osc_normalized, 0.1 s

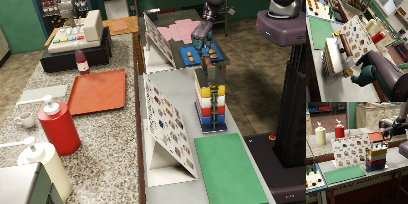R 439 72 295, 0 1 -100, 76 65 1, 21, tips 15 22 124, 15 72 126, 6 43 74, -10 41 66, -21 39 59. Base. Camera 688 1254 872, 1 -83 -56, -99 7 -13

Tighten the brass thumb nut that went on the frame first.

[-0.004, 0.000, -0.009, 0.000, 0.000, 0.000, 0.57, 0.000, 0.000, 0.000, 0.000, 0.000, 0.000, 0.000, 0.000, 0.000, 0.000, 0.000, 0.000, 0.000, 0.000, 0.000, 0.000, 0.000, 0.000]
